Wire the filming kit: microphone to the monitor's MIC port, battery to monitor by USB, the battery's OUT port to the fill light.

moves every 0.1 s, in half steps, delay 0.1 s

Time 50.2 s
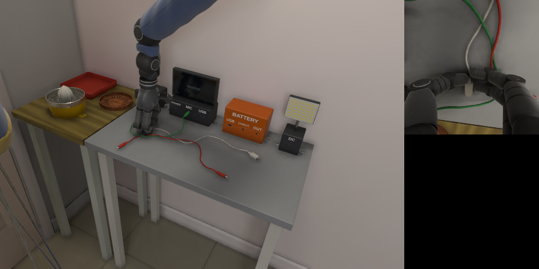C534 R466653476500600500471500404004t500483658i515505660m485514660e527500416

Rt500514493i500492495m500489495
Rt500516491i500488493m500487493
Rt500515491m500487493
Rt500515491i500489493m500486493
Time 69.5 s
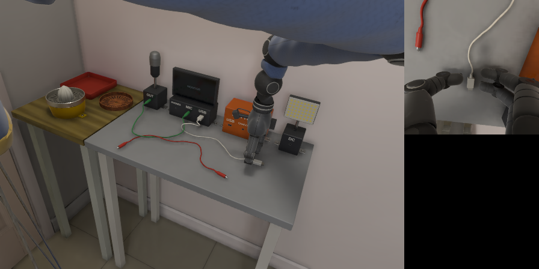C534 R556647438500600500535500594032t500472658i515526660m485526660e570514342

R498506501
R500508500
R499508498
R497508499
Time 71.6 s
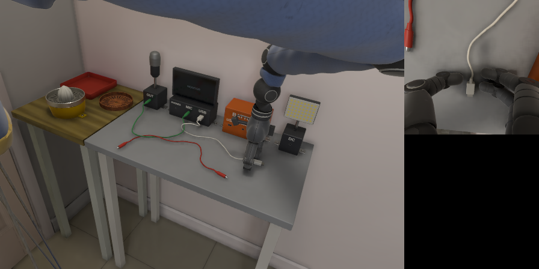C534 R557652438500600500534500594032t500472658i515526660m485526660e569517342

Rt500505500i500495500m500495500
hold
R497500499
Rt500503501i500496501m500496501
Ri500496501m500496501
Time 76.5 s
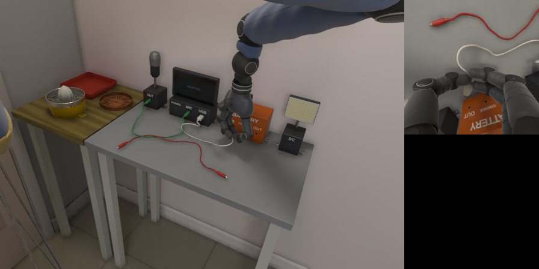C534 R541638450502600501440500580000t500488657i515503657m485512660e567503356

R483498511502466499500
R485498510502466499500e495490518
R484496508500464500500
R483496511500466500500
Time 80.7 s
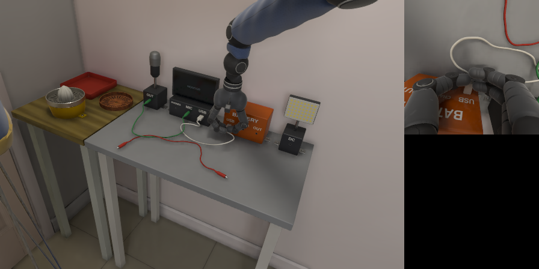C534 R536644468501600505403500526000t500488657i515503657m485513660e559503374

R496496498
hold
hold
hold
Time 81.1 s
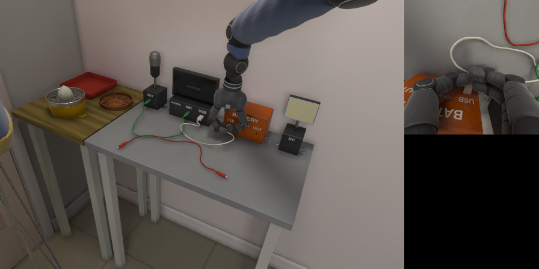C534 R536644468501600505403500526000t500488657i515503657m485513660e559503374

hold
Rt500515491m500484492
Rt500508494i500499498m500490494
Rt500496499i500511501m500502498
Rt500487502i500519502m500511499
Rt500485503i500520503m500513500
Rt500487502i500513502m500511501
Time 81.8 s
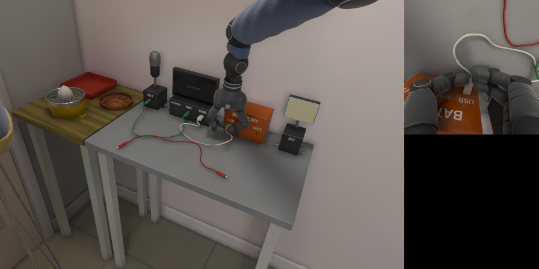C534 R536644468501600505403500526013t500481658i515516659m485518659e559503374

Rt500495500m500505501
Rt500500499m500501500
hold
hold
hold
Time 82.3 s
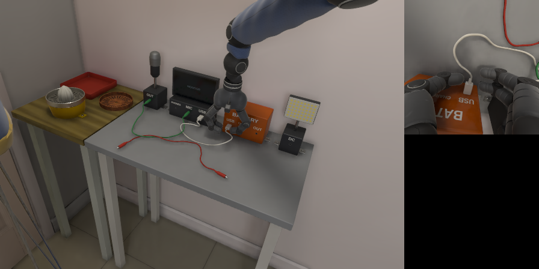C534 R536644468501600505403500526029t500474659i515525660m485525660e559503373

R496492498
R494484494
R490470485
R487460475500502500500
R485460465500510500500
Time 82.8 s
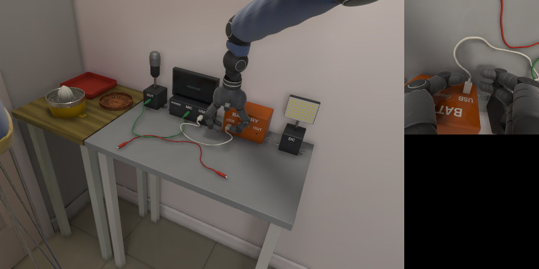C534 R535640466501600505403500526028t500474659i515525660m485525660e561500370

R483468461499520498500
R487482464498530501500
R490494469498538501500e509508477
R492502469498542501500e507512481
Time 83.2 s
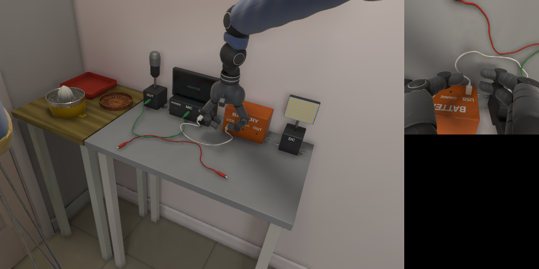C534 R533634457502600505410500543028t500474659i515525660m485525660e564499363

R490502473498544501500e505516485
R492502472498544501500
R492504469498544501500
R494502471498544501500
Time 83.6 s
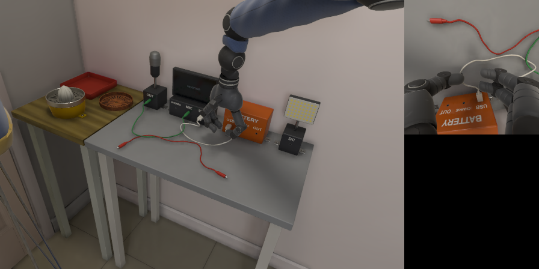C534 R531636451502600503429500571028t500474659i515525660m485525660e566502358

R493502474498544501500
R492504472497544499500
R492502472498542501500e506512480
R493502474498542501500e506510480
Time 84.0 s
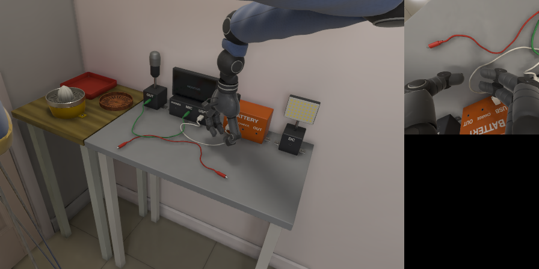C534 R530637445503600501457500590028t500474659i515525660m485525660e567506354

R494502471498544501500e505518478
R494502471500544500500e506516475
R494502471500544500500
R492502472498544501500
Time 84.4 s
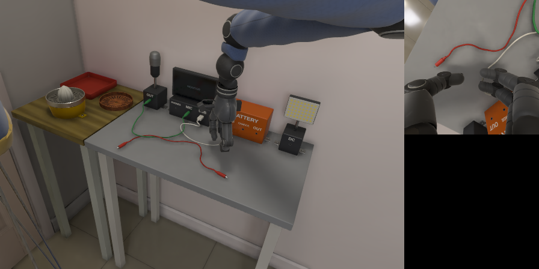C534 R529638439502600500489500599028t500474659i515525660m485525660e569508349

R492502472498544501500
R495502473500544500500
R494504471501544502500
R492504472501542502500e505512471
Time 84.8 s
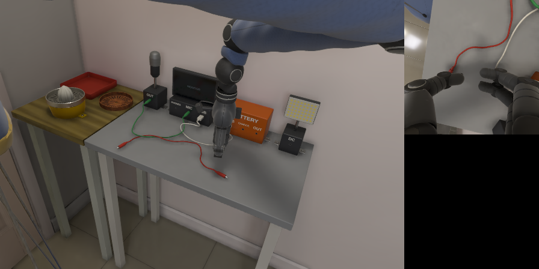C534 R528639432501600500523500597028t500474659i515525660m485525660e570512342

R492504472500542500500e505510473
R492508472500538500500e503514475
R494514471500532500500
R495520473500522500500
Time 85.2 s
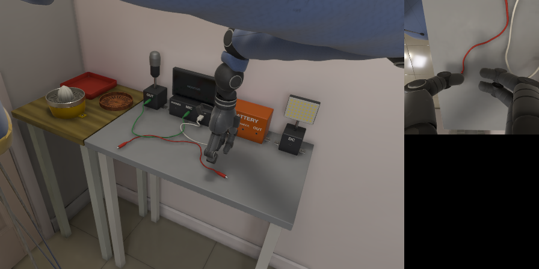C534 R527641426501600500551500586028t500474659i515525660m485525660e571515337

R493524474500514500500
R494520480500508500500
R497510488500504500500
R497502495
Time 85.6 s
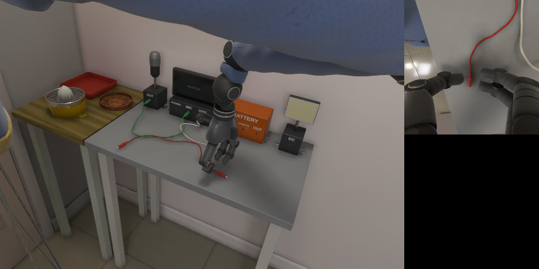C534 R527646421500600500560500580028t500474659i515525660m485525660e571518333

hold
hold
R497500499
R497502499
R498504501
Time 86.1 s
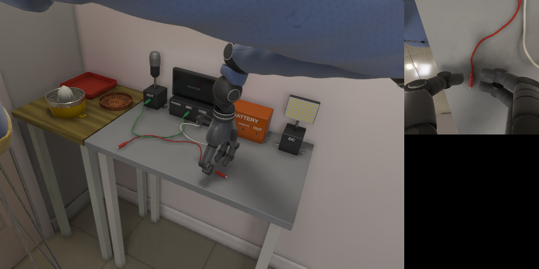C534 R527647421500600500560500580028t500474659i515525660m485525660e571518333

R498504501
R497506499
R497506499
R500506500
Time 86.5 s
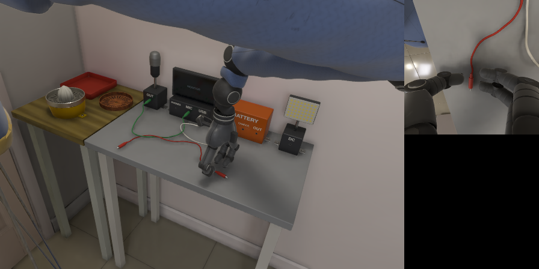C534 R527648421500600500560500580028t500474659i515525660m485525660e570520333

R500506500
R497508499
R496506500
R498506501
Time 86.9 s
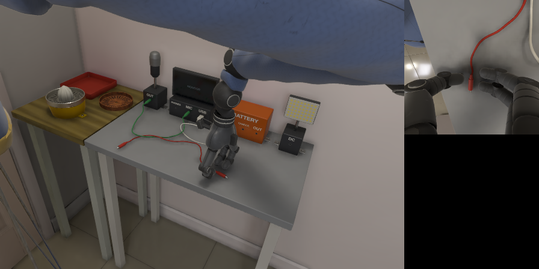C534 R527650421500600500560500580028t500474659i515525660m485525660e570521333

R498506501
R497506499
R497504499
R497504499
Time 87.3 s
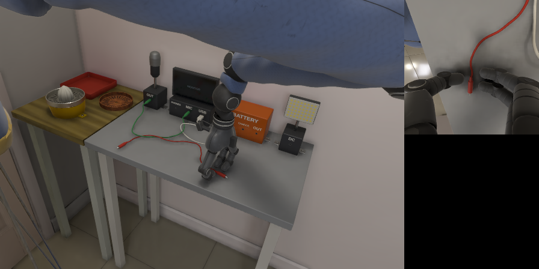C534 R527652421500600500560500580028t500474659i515525660m485525660e570522334

R497504499
R497496499
Ri500500501m500500501
hold
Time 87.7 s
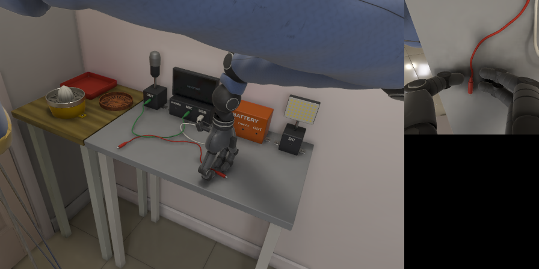C534 R527652421500600500560500580028t500474658i515525660m485525660e570522334

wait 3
R497500499
hold
hold
Rt500505500i500495500m500495500
hold
Ri500495500m500495500
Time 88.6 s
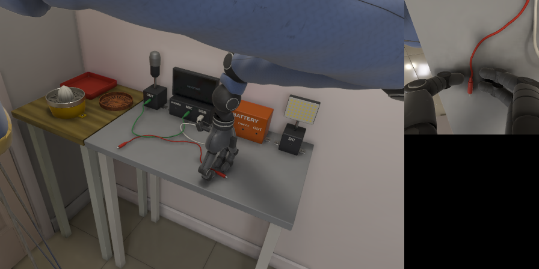C534 R527652421500600500560500580024t500476659i515522660m485523660e570522334

Rt500503500i500495500m500495500
Ri500495500m500495500
Rt500503500i500495500m500495500
Rt500503500i500495500m500495500
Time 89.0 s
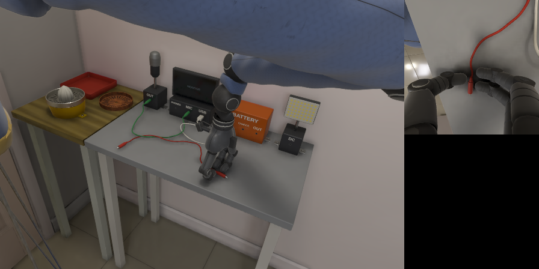C534 R527652421500600500560500580014t500480658i515516660m485517660e570522334

Rt500504500i500495500m500495500
Rt500504500i500495500m500495500
Rt500504500i500495500m500495500
Rt500504500i500496500m500495500
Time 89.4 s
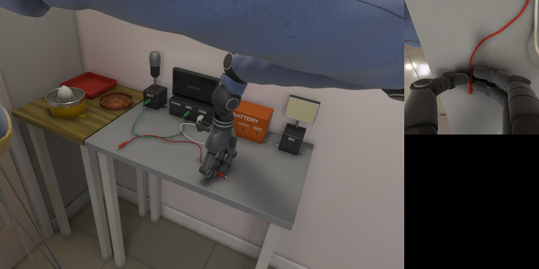C534 R527652421500600500560500580004t500484658i515511660m485511660e570522334

Rt500499500i500495500m500501500
Ri500495500m500501500
Ri500495500
Rt500502499i500499499m500499499
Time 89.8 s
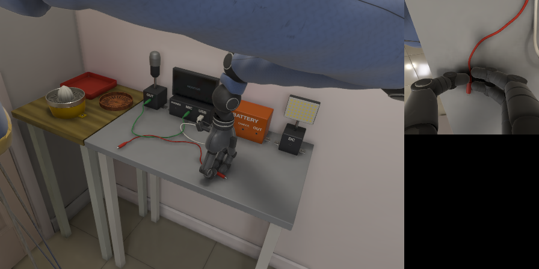C534 R527652421500600500560500580003t500484659i515507660m485511660e570522334

Rt500505499i500499499m500497499
R496498498
R497492499t500504499
R497482499i500498499m500497499
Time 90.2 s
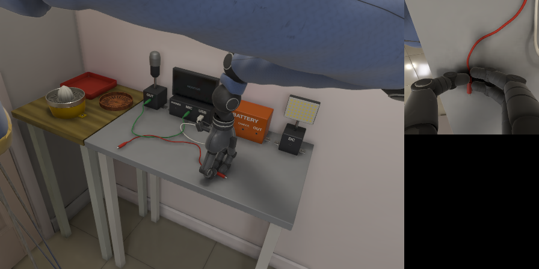C534 R527652421500600500560500580001t500485659i515507660m485510660e570522333

R497472499
R497466499
R498460501
R498466501
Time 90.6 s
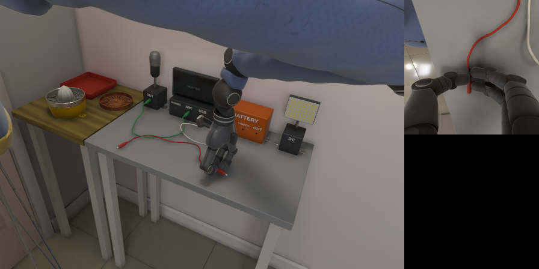C534 R527647421500600500560500580001t500485659i515507660m485510660e571519332

hold
hold
hold
hold
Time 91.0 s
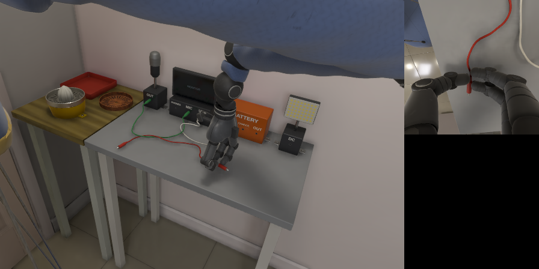C534 R527644421500600500560500580001t500485659i515507660m485510660e571518332

R504490495500496500500
R512480490500490500500
R528470480500482500500e510470470
R542464469500474500500
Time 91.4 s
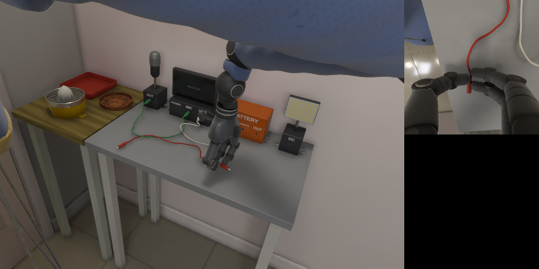C534 R528642420500600500557500582001t500485659i515507660m485510660e572516330

R557466459500470500500
R566474451500468500500
R571484448500466500500
R574494444500464500500e504478431
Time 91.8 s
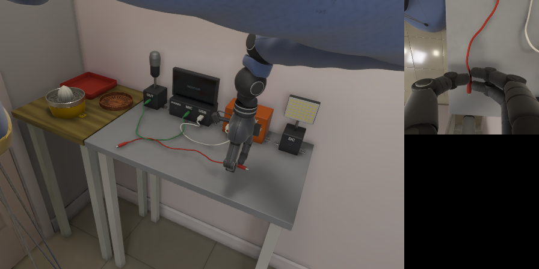C534 R541636411500600500538500593001t500485659i515507660m485510660e574509318

R576498445499466498500
R578496444499466498500
R575498443499466498500
R578498444500466500500e497486438
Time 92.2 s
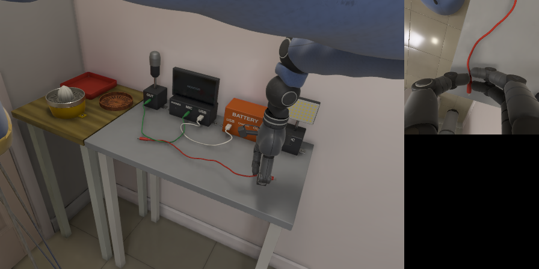C534 R560635397500600500508500600001t500485659i515507660m485510660e574504299

R577496442500466500500e495486444
R576496445501466497500e495486447
R575498446501464497500e495486454
R572496450499464498500
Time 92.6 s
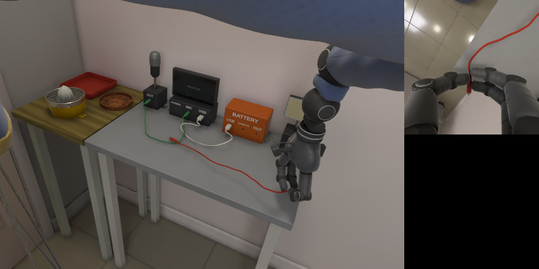C534 R578636385500600500482500598001t500485659i515507660m485510660e573501287

R560494472499466498500
R542498502499466498500
R520498539499466498500
R501496570502466499500
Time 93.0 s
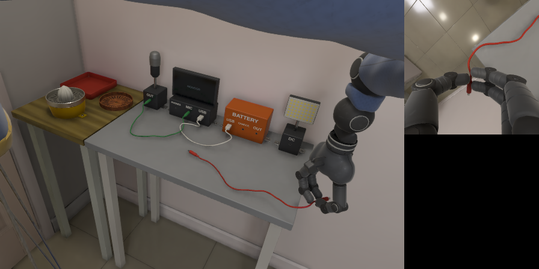C534 R590636381500600500457500590001t500485659i515507660m485510660e574500289

R490496589502466499500
R484496595501466497500e507500590
R483496596499466498500e504500597
R484496595500466500500e500500594
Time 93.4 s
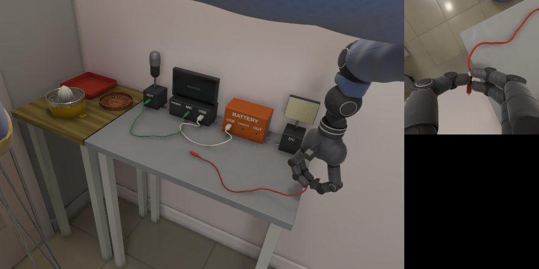C534 R588635401501600501434500576001t500485659i515507660m485510660e575500308

R486498594502466499500
R487498591502468499500
R487504581502472499500
R493510571502476499500
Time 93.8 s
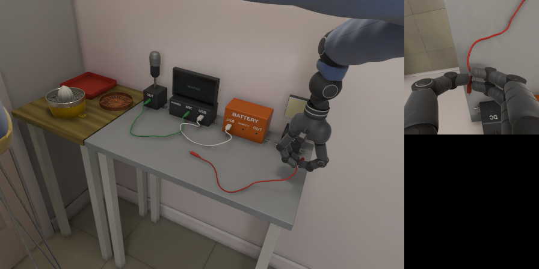C534 R586636421500600501418500557001t500485659i515507660m485510660e574500327

R497518556502480499500
R498522546501486497500
R500522538501488497500e489512554
R500520533502490499500e490514544
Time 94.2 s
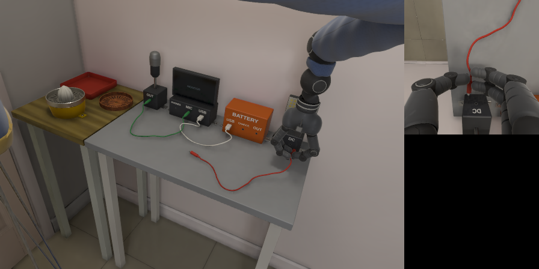C534 R586641434501600501411500545001t500485659i515507660m485510660e572503339

R502512525502494499500
R499508513500496500500
R497500507
hold
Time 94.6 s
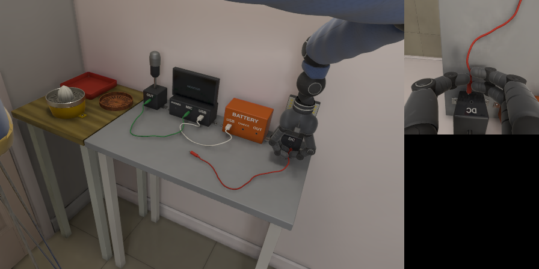C534 R586644438500600501409500540001t500485659i515507660m485510660e571504344

hold
hold
hold
R498496501
R497496507
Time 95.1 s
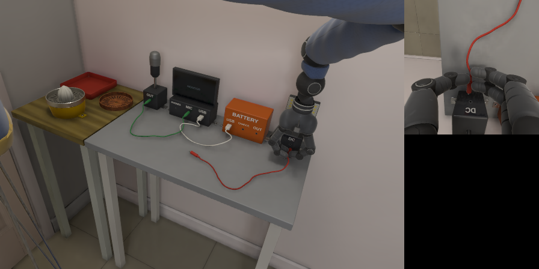C534 R586644439500600501409500540001t500485659i515507660m485510660e571504344

R496496509
R496496509
R496496509
R496494509
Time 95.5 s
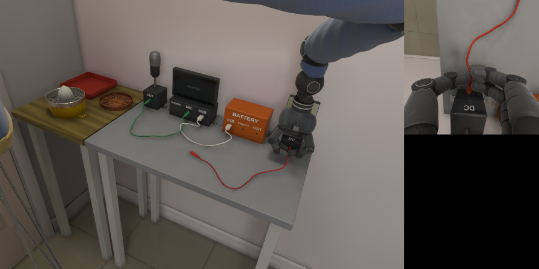C534 R586644441500600501409500541001t500485659i515507660m485510660e570505346

R498494508500498500500
R501496509
R501496509
R500496507
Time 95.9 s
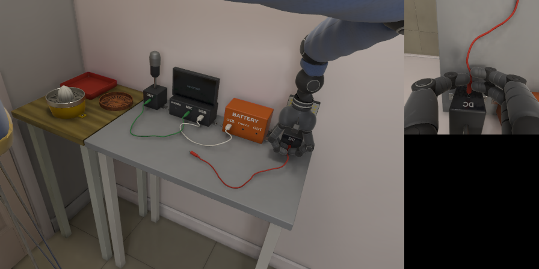C534 R587644443500600501408500540001t500485659i515507660m485510660e569505348

R502496506
R502496506
R501496509
R503496512t500503498
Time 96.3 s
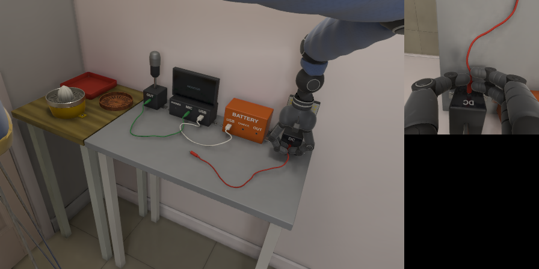C534 R587644443500600501408500540000t500486659i515507660m485510660e569505349

R504496514
R503496512i500497498
R502496515
R503496517
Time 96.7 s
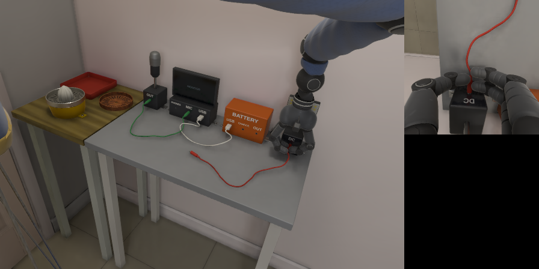C534 R588644445500600501408500540000t500486658i515507660m485510660e569505350

R503496517t500504498i500496498m500496498
R502494515
R497496499
Rt500505498m500495498
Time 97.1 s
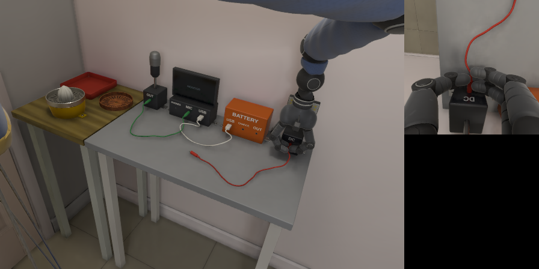C534 R588644445500600502408500540000t500486658i515506660m485510660e569506350

hold
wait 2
R498496504
Rt500506497i500495497m500494498
R496496500
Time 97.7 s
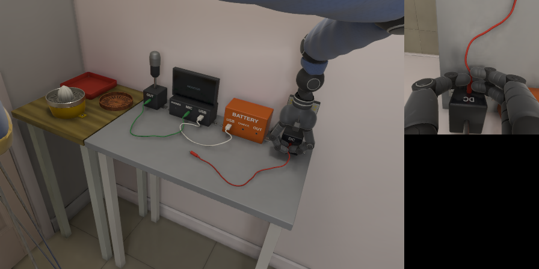C534 R588644445500600501408500540000t500486658i515506660m485510660e569506350

R494496499
hold
Rt500504498i500496498m500496498
Rt500503499i500497499
Ri500497498
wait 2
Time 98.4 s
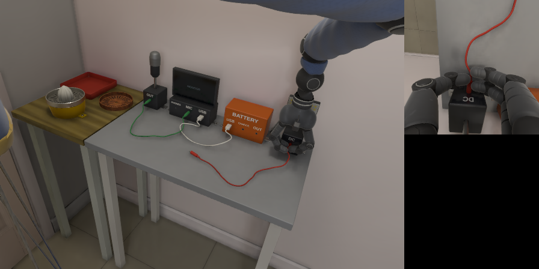C534 R588644445500600501408500540000t500486659i515506661m485510660e569505350

Rt500503498i500498498m500498499
Rt500497499i500506499m500504499
Rt500490502i500514500m500512500
Rt500489501i500517500m500513500
Rt500491501i500513500m500511501
Rm500506500
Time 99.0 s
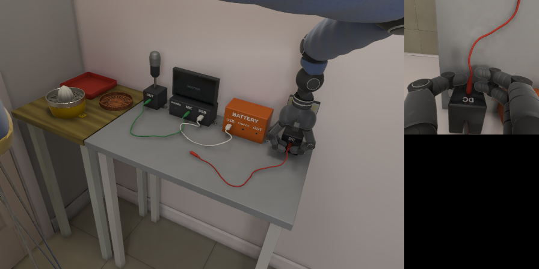C534 R587644445500600501408500540021t500477660i515520660m485521660e569505350

Rt500498499
hold
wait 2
R497494499
R496488498
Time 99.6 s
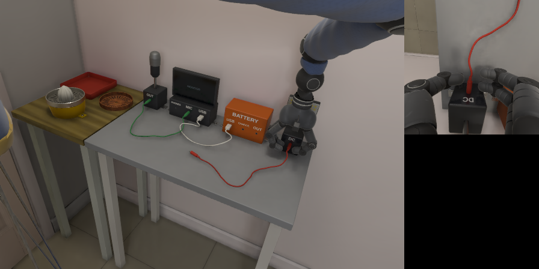C534 R588644445500600501408500540028t500474658i515524660m485525660e569505350

R492478491
R488464481
R478458473500496500500
R464464473500490500500
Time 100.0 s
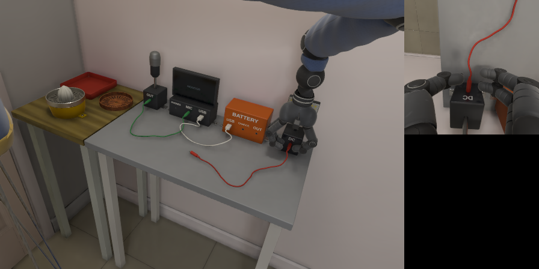C534 R586638442501600501408500539028t500474658i515524660m485525660e571501344

R450476477500482500500
R442488487498474501500
R435498494498470501500e499494506
R432502498498468501500e497496511
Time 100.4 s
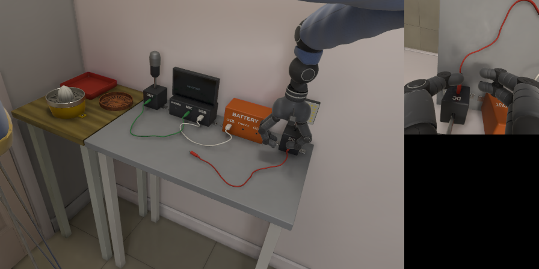C534 R575635438500600501403500524028t500474658i515524660m485525660e572498341

R431502499500466500500e498498515
R431504499500466500500e497500514
R433502499500466500500e496500517
R433502499498466501500e495498518
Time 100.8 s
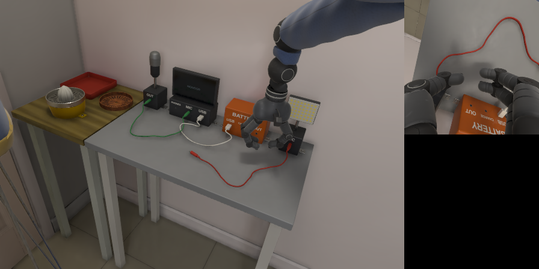C534 R561636438501600501400501499028t500474658i515524660m485525660e571497343

R432504500498466501500e494500520
R432504500500466500500
R431504499500466500500
R432500500500466500500
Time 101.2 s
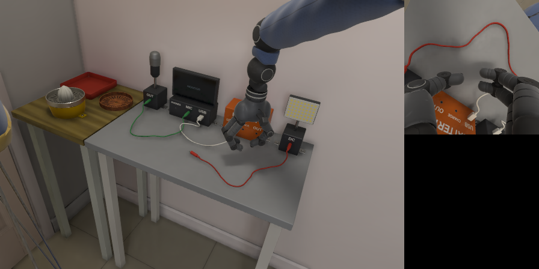C534 R546638438500600501404501472028t500474658i515524660m485525660e570496348

R432502500498466501500
R431504499498466501500
R432504500500466500500e490500532
R433504499500468500500e490500530
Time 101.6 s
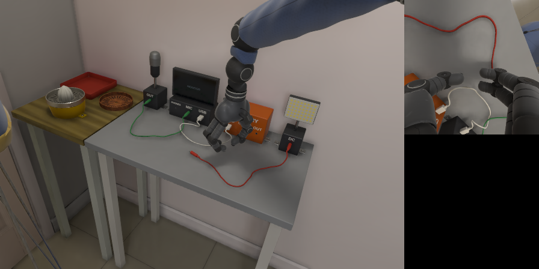C534 R531639438500600500414500448028t500474658i515524660m485525660e568496354

R435506498500470500500e489506531
R440512498498474501500e489512528
R450520499498478501500e490518525
R461522501500486500500e491518523
